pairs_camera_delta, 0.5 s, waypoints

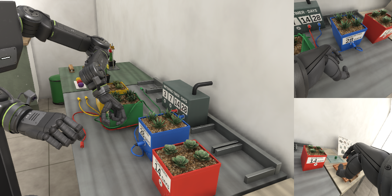R -150 97 493, 62 68 39, 73 -32 -60, 11, tips 14 23 91, 15 56 91, 5 37 63, -8 34 55, -18 33 50. L -122 96 804, -7 96 -28, -90 -18 -39, 11, tips 14 -23 91, 15 -56 91, 5 -37 62, -8 -34 56, -18 -33 50. Base. Camera 1300, 1 -92 -38

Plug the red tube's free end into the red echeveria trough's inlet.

R: position x=+0 y=+0 z=+0 rotation rx=-0.1 ry=+0.0 rz=+0.0 grip=+1 thumb thumb_x=+0 thumb_y=-1 thumb_z=+0 index index_x=+0 index_y=+0 index_z=+0 middle middle_x=+0 middle_y=+0 middle_z=+0 ring ring_x=+0 ring_y=+0 ring_z=-1 little little_x=+0 little_y=+0 little_z=+0 | L: position x=-112 y=+37 z=+25 rotation rx=+7.8 ry=+15.1 rz=-11.7 thumb thumb_x=+0 thumb_y=+0 thumb_z=+0 index index_x=+0 index_y=+0 index_z=+0 middle middle_x=+0 middle_y=+0 middle_z=+0 little little_x=+0 little_y=+0 little_z=+0 | base forward=+0 left=+0 turn_left=+0.0
